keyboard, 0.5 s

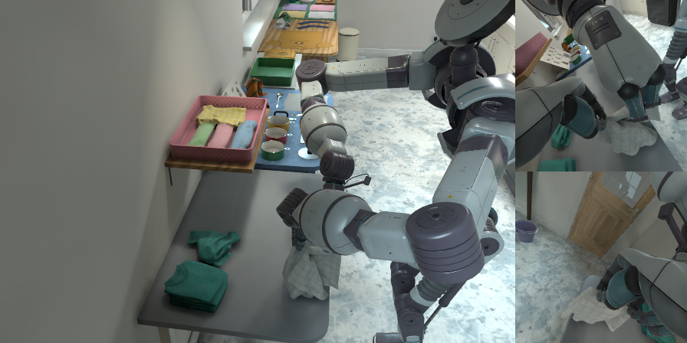R 223 955 1006, -2 100 -5, -24 -5 -97, 0, tips 19 51 152, 26 68 154, 6 63 152. L 123 958 1019, -1 100 -5, -7 -5 -100, 0, tips 20 -51 151, 28 -68 154, 6 -65 152. Base. Camera 1892, -1 56 83, 100 1 0

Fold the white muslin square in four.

R> d4 f7 w10 k1 L> d3 f7 w9 k1
